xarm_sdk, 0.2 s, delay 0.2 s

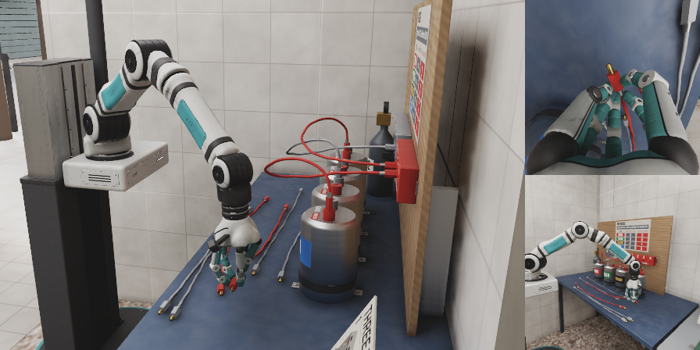R 586 -385 72, 5 0 -100, -39 92 -2, 12, tips 0 -11 150, 28 -7 147, 15 18 148, 0 8 150, -2 -1 148. Base. Camera 868 -1380 635, -21 93 -29, 97 23 0
arm.set_servo_cartesian([586.0, -384.5, 72.5, -178.8, 2.7, -157.2])
arm.set_gripper_position(63)
arm.move_thumb(0.0, -10.7, 150.3)
arm.move_index(28.4, -7.1, 146.6)
arm.move_middle(15.3, 17.5, 147.6)
arm.move_ring(-0.3, 7.7, 150.0)
arm.move_little(-1.8, -1.4, 148.3)
base.move(0.0, 0.0, 0.0)

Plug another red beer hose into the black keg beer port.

arm.set_servo_cartesian([578.0, -376.4, 83.6, -178.4, 4.5, -161.2])
arm.set_gripper_position(103)
arm.move_thumb(0.0, 18.8, 130.8)
arm.move_index(-2.1, 1.0, 129.6)
arm.move_middle(-5.7, -8.0, 127.1)
arm.move_ring(18.2, -25.3, 124.5)
arm.move_little(29.7, 9.6, 123.8)
base.move(0.2, -0.1, 0.0)
